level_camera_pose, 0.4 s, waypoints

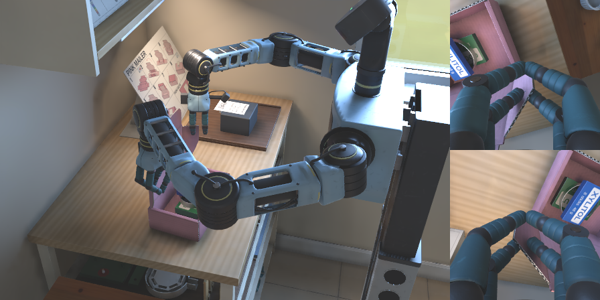R -67 873 1351, 0 100 0, 1 0 -100, 0, tips 19 -5 131, 19 8 131, -19 10 132, -19 -9 132. L -170 873 1069, 0 100 0, -66 0 -75, 0, tips 19 5 128, 19 -4 129, -19 -8 130, -19 7 130. Base. Camera 1062, 1 58 82, 100 -1 0
R483718588500600500501500400000t500500500i500500500m500500500r500500500 L458718517500600500434500425000t500500500i500500500m500500500r500500500 B500500500

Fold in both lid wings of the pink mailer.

R485718581500600500472500404000t500502499i500496498m500494498r500509496 L463718521500600501461501408000t500505502i500497501m500501500r500497499
